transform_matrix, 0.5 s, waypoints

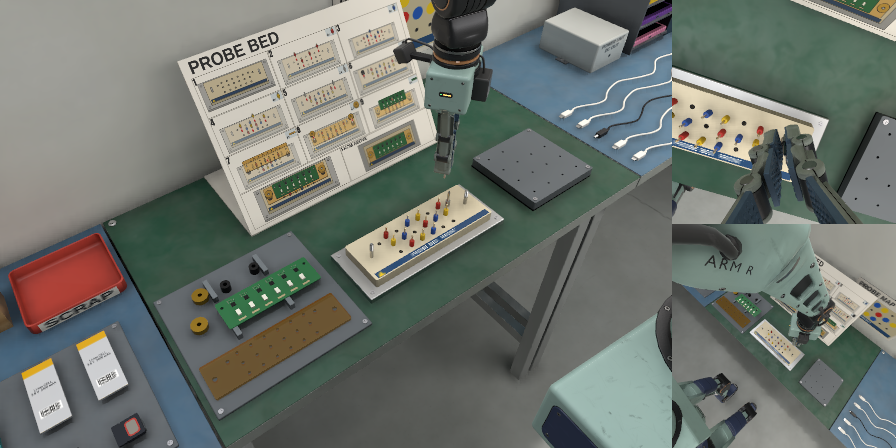R 506 -67 109, 0 -1 -100, 62 -79 0, 6. Base. Camera -8 411 690, 61 -32 -72, -51 -86 -5
matrix: 0.788 0.616 -0.003 0.506 0.616 -0.788 -0.007 -0.067 -0.007 0.004 -1.000 0.109; gripper: 0.006
base: 0.000 0.000 0.000

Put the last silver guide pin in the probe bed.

matrix: 0.361 0.933 -0.002 0.478 0.933 -0.361 -0.004 0.066 -0.004 -0.001 -1.000 0.104; gripper: 0.000
